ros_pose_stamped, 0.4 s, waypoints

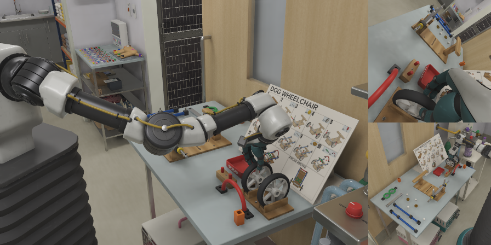R 449 -588 125, 15 -8 -98, 50 86 0, 25, tips 15 27 125, 24 66 126, 6 68 125, -10 40 66, -21 39 59. Base. Camera -473 -964 734, 74 52 -42, 56 -83 -5
pose: {position: {x: 0.4492, y: -0.5880, z: 0.1248}, orientation: {x: 0.260, y: 0.962, z: -0.021, w: 0.084}}
gripper: {position: 0.0246}
thumb: {thumb_x: 0.0155, thumb_y: 0.0273, thumb_z: 0.1246}
index: {index_x: 0.0235, index_y: 0.0660, index_z: 0.1258}
middle: {middle_x: 0.0064, middle_y: 0.0676, middle_z: 0.1251}
ring: {ring_x: -0.0097, ring_y: 0.0401, ring_z: 0.0656}
little: {little_x: -0.0212, little_y: 0.0389, little_z: 0.0593}
base: {forward: 0.0000, left: 0.0000, turn_left: 0.000}

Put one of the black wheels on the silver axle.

pose: {position: {x: 0.4492, y: -0.5879, z: 0.1251}, orientation: {x: 0.260, y: 0.962, z: -0.021, w: 0.084}}
gripper: {position: 0.0113}
thumb: {thumb_x: 0.0144, thumb_y: 0.0312, thumb_z: 0.1246}
index: {index_x: 0.0236, index_y: 0.0588, index_z: 0.1255}
middle: {middle_x: 0.0064, middle_y: 0.0597, middle_z: 0.1251}
ring: {ring_x: -0.0098, ring_y: 0.0405, ring_z: 0.0658}
little: {little_x: -0.0209, little_y: 0.0390, little_z: 0.0590}
base: {forward: 0.0001, left: 0.0000, turn_left: 0.000}
